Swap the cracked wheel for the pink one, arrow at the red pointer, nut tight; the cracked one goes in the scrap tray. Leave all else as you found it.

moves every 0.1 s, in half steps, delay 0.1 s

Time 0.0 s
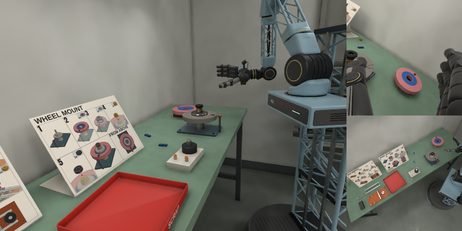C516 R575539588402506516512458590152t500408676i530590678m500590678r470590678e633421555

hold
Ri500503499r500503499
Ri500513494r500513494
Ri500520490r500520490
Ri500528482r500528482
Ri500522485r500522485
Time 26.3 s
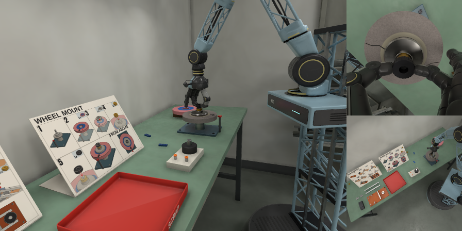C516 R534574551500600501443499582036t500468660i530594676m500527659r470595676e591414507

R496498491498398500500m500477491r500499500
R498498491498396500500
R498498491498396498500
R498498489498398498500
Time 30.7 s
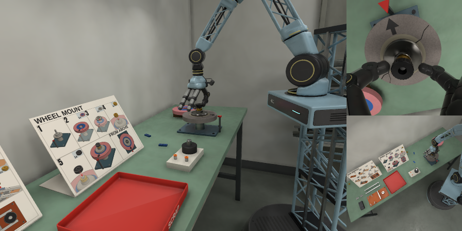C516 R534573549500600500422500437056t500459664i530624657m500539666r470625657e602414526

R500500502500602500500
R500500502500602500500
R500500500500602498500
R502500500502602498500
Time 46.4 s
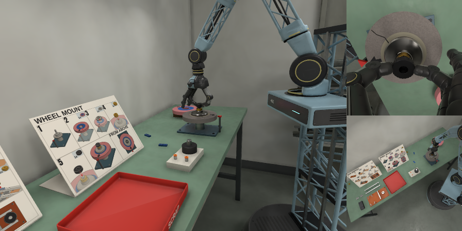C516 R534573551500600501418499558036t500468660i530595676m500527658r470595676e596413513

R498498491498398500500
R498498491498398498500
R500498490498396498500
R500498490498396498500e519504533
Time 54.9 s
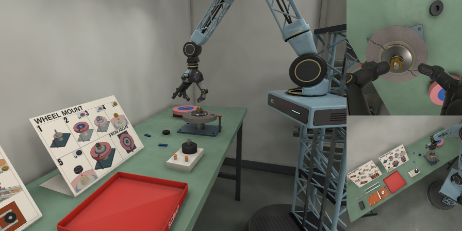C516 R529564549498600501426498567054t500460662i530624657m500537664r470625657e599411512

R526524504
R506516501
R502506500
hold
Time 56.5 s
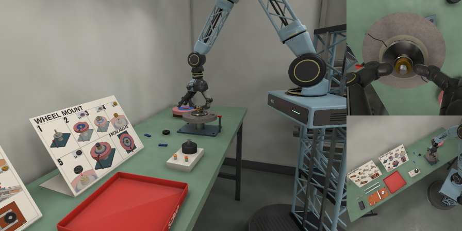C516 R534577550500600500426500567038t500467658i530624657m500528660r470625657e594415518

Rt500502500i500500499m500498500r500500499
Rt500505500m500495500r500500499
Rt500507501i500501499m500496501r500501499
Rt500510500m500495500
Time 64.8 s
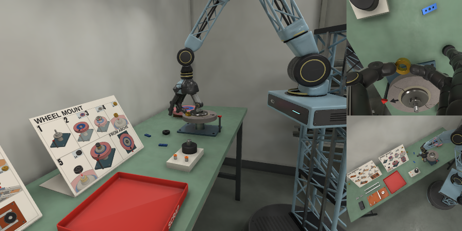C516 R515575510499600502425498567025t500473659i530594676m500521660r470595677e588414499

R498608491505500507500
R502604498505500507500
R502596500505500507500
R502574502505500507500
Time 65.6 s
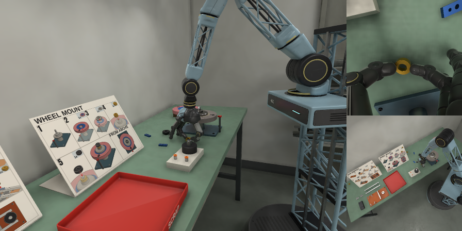C516 R514607508493600506426490566025t500473658i530594676m500521660r470595677e563431495

R502506500
Rt500512495m500482491
R500504500502500500500t500513494m500481490
Rm500480490
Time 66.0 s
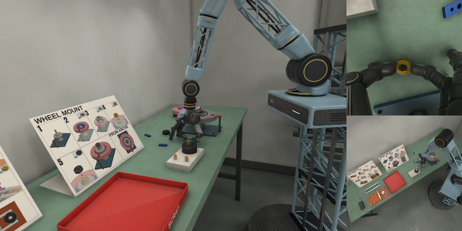C516 R514608507492600506426490566025t500473657i530594676m500521660r470595677e562432495

hold
Rt500510496m500485493
Rt500503499m500494498
R502502500t500499500m500500501
Rm500501500
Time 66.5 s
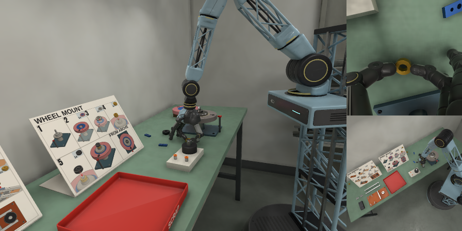C516 R514608507492599507426490566025t500473657i530594676m500522660r470595677e562432494

Rt500499500
R500488500t500498500m500501499
R500468502t500496500m500502499e526478510
R500448502t500493500i500510495m500508499r500510495e541466511
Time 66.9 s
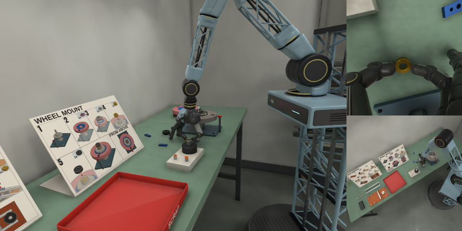C516 R514606507492599507426490566028t500471657i530594676m500523660r470595677e562431493

R500436502t500491502i500517491m500510500r500517491e552460508
R500416498t500493503i500517491m500510501r500517490e567450501
R500396500t500496501i500516490m500506501r500515490
R503384507i500514489r500511491
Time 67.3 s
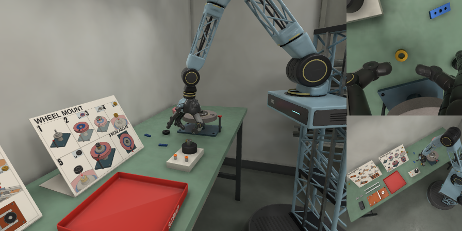C516 R514592507492599507426489566046t500463659i530611668m500533660r470611668e573423495

R506388518498500498500i500511491r500512491
R517404543497500497500i500508494
R529424570495500495500r500506495
R541454591495500495500
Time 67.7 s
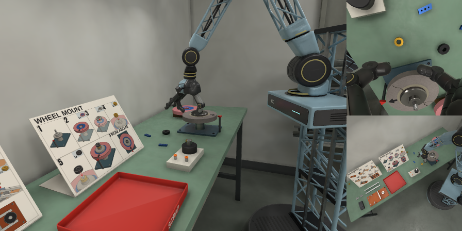C516 R517570513492600506426490566049t500463658i530624658m500535661r470623658e591412496

R544480602495500493500
R547496607495500493500
R547500607494502492500
R546500605495502495500
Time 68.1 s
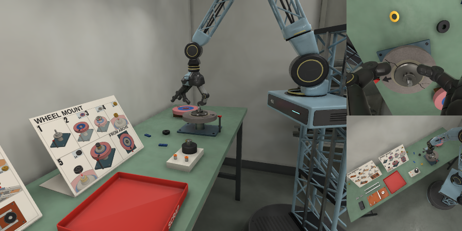C516 R526566534497600503425496566049t500463658i530624657m500535661r470625657e599410504

R542502594495500495500
R529516564
R515530532
R504524509
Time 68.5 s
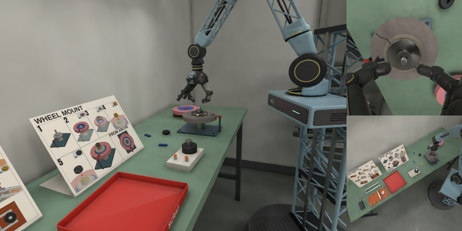C516 R533568550499600499425500567049t500463658i530624657m500535661r470625657e600411513

hold
R500500500
hold
R498500500500500498500
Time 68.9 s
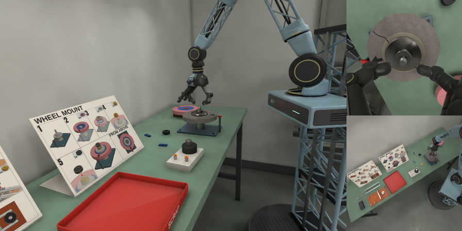C516 R534570551499600500425500567049t500463658i530624657m500535661r470625657e599412514

hold
hold
R500516498
R500532498
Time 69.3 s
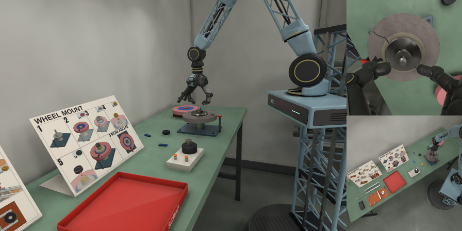C516 R534570551500600500425500567049t500463658i530624657m500535661r470625657e598412514

R500544498
R500544500
R500538500
R500530500
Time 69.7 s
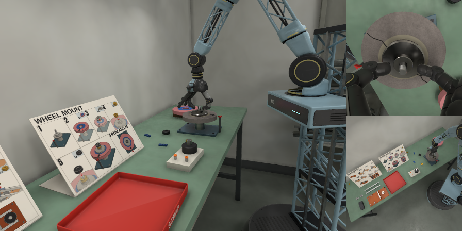C516 R534579551501600500425500567049t500463658i530624657m500535661r470625657e593416517

R500522500
R500518498
hold
Rt500500501
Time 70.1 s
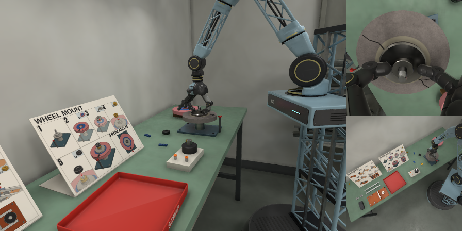C516 R533582551500600500425500567049t500463658i530624657m500535659r470625657e590417519

Rm500500503
Rt500500502
Rt500502501m500498502
Rt500505500m500495501
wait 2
Rt500498501m500496501
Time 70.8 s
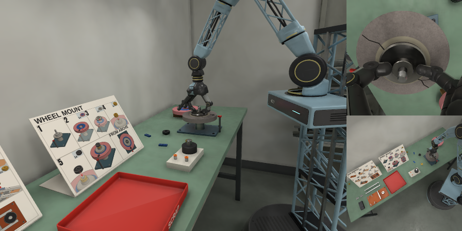C516 R533582551500600500425500567043t500465657i530624657m500532659r470625657e590417519

hold
Rm500496501
hold
R502510498m500496501
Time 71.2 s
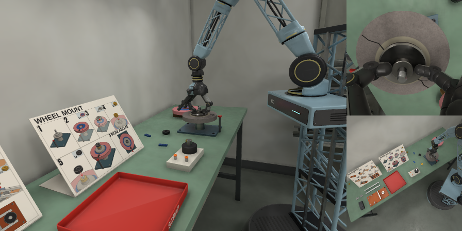C516 R533582551500600500425500567041t500465657i530624657m500529659r470625657e590418519

R502510498500500500500
R502508498
Rm500497501
Rt500504500m500498500r500499501
R502510498t500510498i500495504m500488496r500494505
Rt500516495i500493506m500479491r500493506
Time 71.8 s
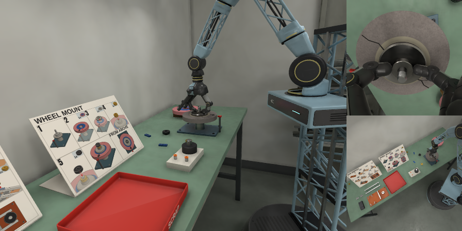C516 R533582551500600500426500567038t500465657i530624657m500526658r470625657e590418519

Rt500517495i500493506m500476489r500493506
Rt500516495i500492506m500476489r500492506
R500506500t500516495i500492506r500492506
R500500500i500492506m500475489r500492506
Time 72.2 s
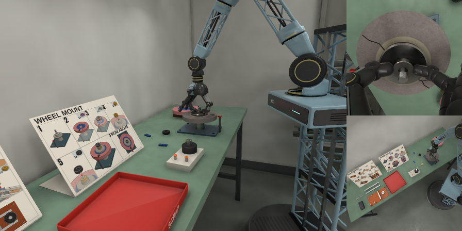C516 R534583550500600500425500567034t500468656i530617664m500526658r470617663e590418519

R500492500i500492505r500492505
R500484500i500492505m500475488r500492505
R500476500i500493504r500493504
R500470502t500516493i500493504m500475486r500493504
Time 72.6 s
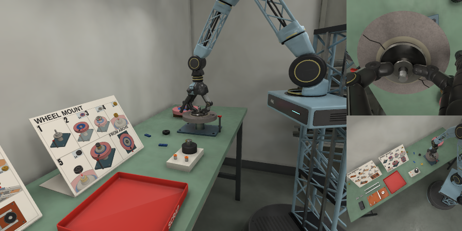C516 R534582550500600500425500567034t500468658i530607670m500526660r470607670e591417518

R500468502
R500460500i500495502r500495503
R500454500
R500450500i500497501r500497501
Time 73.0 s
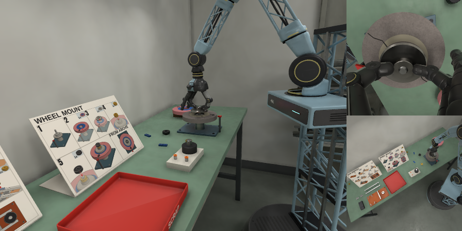C516 R534576551500600500425500567034t500468658i530600674m500526660r470600674e595415516

R498452502i500496502r500499500
R488452506
R473452512r500498501
R442468528e481512518
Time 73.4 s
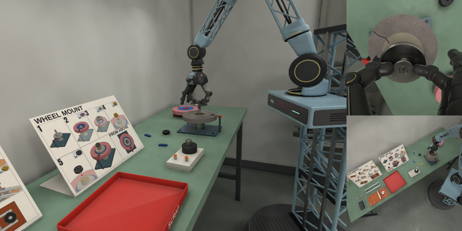C516 R533567551500600500425500567034t500468658i530596676m500526660r470598675e600411513

R415490542
R398504551
R396504550
R399500549
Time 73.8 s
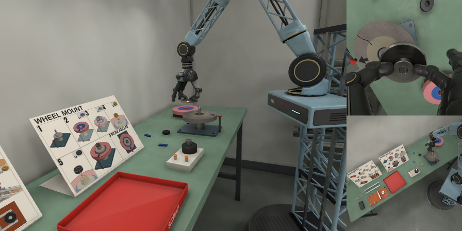C516 R518564559500600500425501567034t500468658i530594677m500526660r470596676e592416518

R398502551
R400514551
R405528546
R424554538502500502500
